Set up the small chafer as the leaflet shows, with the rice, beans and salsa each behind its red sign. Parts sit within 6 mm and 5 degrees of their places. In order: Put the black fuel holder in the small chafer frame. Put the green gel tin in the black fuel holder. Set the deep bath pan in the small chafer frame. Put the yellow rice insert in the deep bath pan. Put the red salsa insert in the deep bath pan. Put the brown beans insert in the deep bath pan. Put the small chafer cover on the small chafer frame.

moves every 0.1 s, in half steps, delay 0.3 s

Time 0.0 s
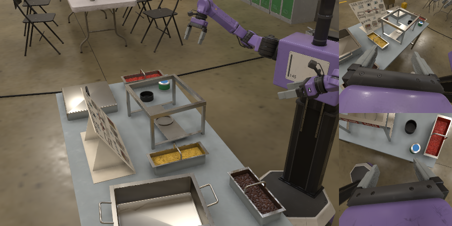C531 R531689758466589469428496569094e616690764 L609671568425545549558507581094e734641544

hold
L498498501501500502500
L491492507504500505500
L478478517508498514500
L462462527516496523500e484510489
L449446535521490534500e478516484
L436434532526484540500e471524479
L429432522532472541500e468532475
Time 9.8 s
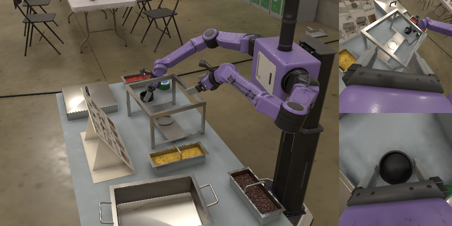C531 R460768737456590501503500600094e558680746 L524688617442555560560479577094e600667513

hold
R500496500
R500482500
R500458500
R499422498
R500390497
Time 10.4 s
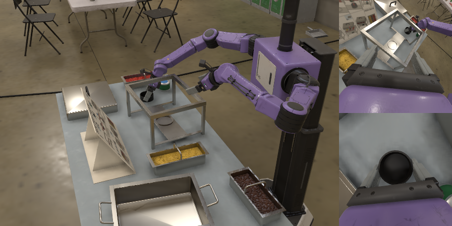C531 R460768737456590501503500600083e558680746 L524688617442555560560479577094e600667513

R499362493
R500350487500502500500
R502344476500504500500
R503344468500506500500
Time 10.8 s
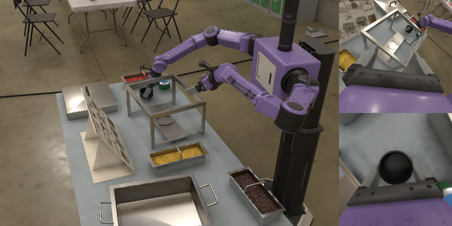C531 R459760737456590501503500600083e559676748 L524688617442555560560479577094e600667513

R508348451499508498500
R515354438499510498500
R524366420500512497500
R535380405502514499500
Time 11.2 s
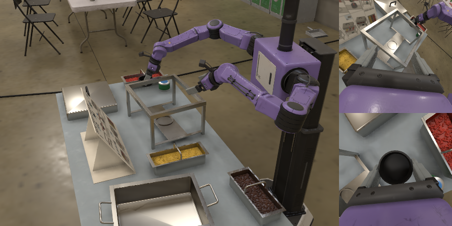C531 R459735733456590502505500600083e564666752 L524688617442555560560479577094e600667513

R548402389502516499500
R559426378500516500500
R569454368500516500500
R574480364500516500500
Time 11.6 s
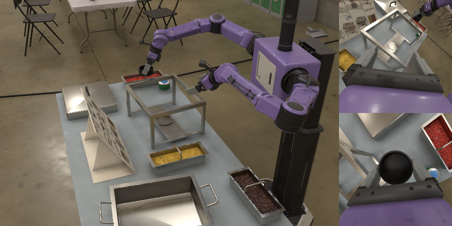C531 R463715722456590504510500599083e565658751 L524688617442555560560479577094e600667513

R574506361500516500500
R573528362500516500500
R567550364499514498500
R560566369499514498500
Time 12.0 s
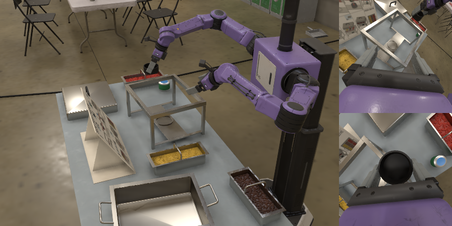C531 R471708706456590508518500598083e564654749 L524688617442555560560479577094e600667513

R551584377499514498500e443512433
R542598384500514500500
R529614397500514500500
R518624410500512500500
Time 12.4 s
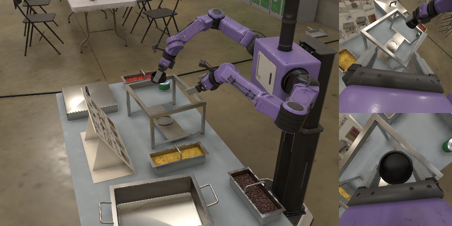C531 R482715684458590512527500596083e557651740 L524688617442555560560479577094e600667513

R510634434
R505636458
R501632479
R501622492
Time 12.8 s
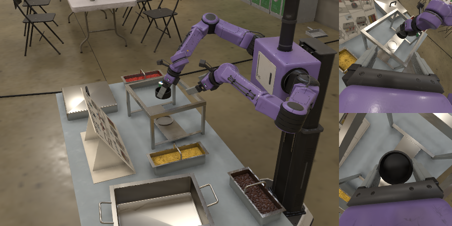C531 R487731668459590515534499594083e548657728 L524688617442555560560479577094e600667513

R500600497
R501576502
R501548502
hold
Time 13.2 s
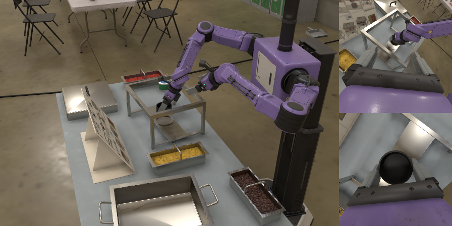C531 R487751664459590516535499594083e544666723 L524688617442555560560479577094e600667513

hold
hold
hold
hold
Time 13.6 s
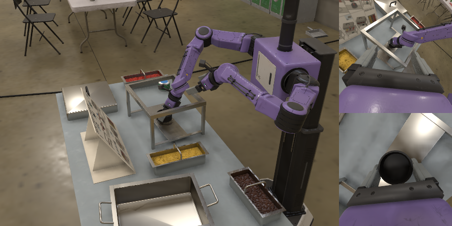C531 R487759664459590515534500594083e544669722 L524688617442555560560479577094e600667513

R500502500
R500506500
R500510500
R500512500
R500514500
R500514500
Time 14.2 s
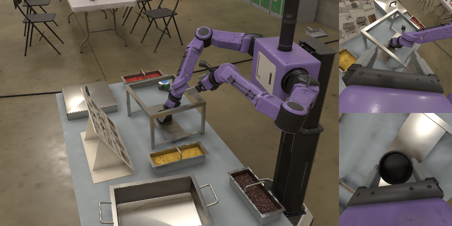C531 R487759664459590515534500594083e544670721 L524688617442555560560479577094e600667513

R501514502
R501514502
R500512500
R500508500
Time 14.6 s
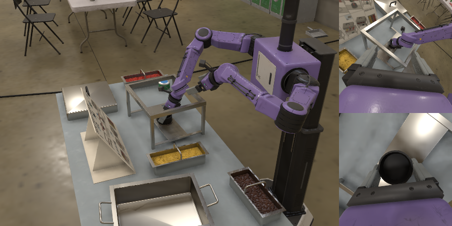C531 R487761664459590515534500594083e543670721 L524688617442555560560479577094e600667513

hold
R500500500500500500500
hold
hold
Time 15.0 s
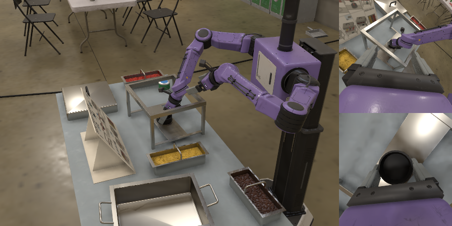C531 R487762665459590515534500594083e543671721 L524688617442555560560479577094e600667513

hold
hold
hold
R500500500500500500511
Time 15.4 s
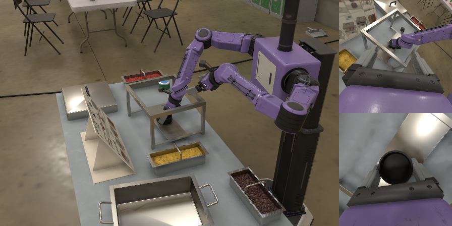C531 R487762665459590515534500594083e543671721 L524688617442555560560479577094e600667513

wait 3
R500492500
R500474500
R501446502
R500412503
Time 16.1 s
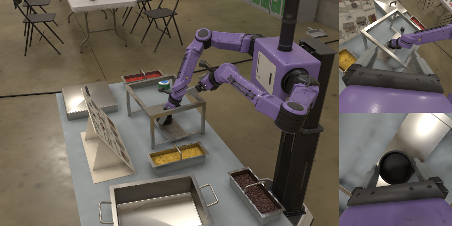C531 R487762665459590515534500594094e543671721 L524688617442555560560479577094e600667513

R502384509
R503364520499502498500
R507358538499504496500
R507360558498506494500
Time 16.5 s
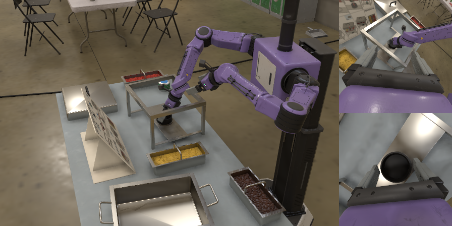C531 R487755665459590515534500594094e545666723 L524688617442555560560479577094e600667513

R507370578497506492500
R504382596497508492500
R503396612497508490500
R499412625497508490500
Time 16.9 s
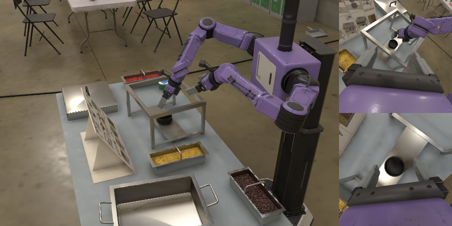C531 R488734670460590515536500593094e551656732 L524688617442555560560479577094e600667513

R497428636497508490500
R493444645497508490500
R493460650497508490500
R494476655497508492500
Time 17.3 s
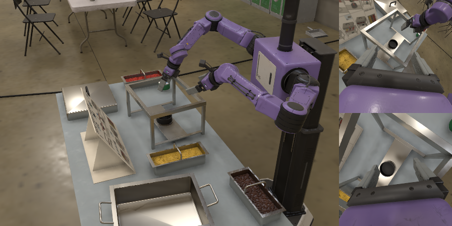C531 R488720684464592515539501592094e558652741 L524688617442555560560479577094e600667513

R496494658497508492500
R498510656497508492500
R501526654497508492500
R504540652498508491500
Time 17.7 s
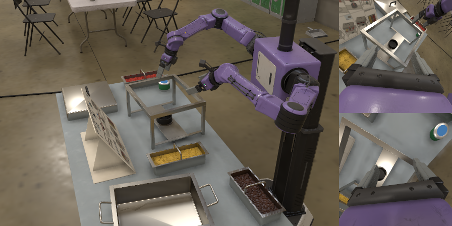C531 R487712705469594514542500591094e567654751 L524688617442555560560479577094e600667513

R507556646497508492500
R510570639497508492500
R512582633497508492500
R514594626497508492500
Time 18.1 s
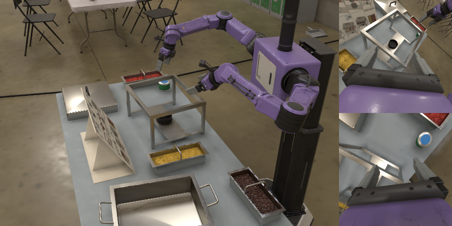C531 R486716730473596513546501589094e577661760 L524688617442555560560479577094e600667513

R515602617498508494500
R517612606499506496500
R516614592499506496500
R511612575
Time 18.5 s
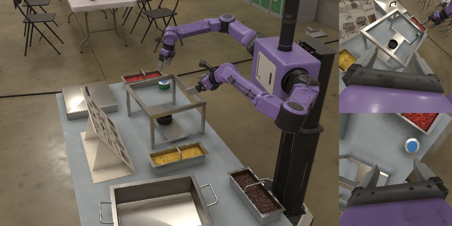C531 R487728750478597512550501587094e581666763 L524688617442555560560479577094e600667513

R505598555
R499580534
R496556518
R496532508
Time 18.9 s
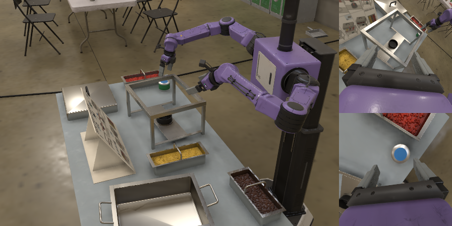C531 R489744764481597512552500585094e581670763 L524688617442555560560479577094e600667513

R498516504
hold
R500502500
hold
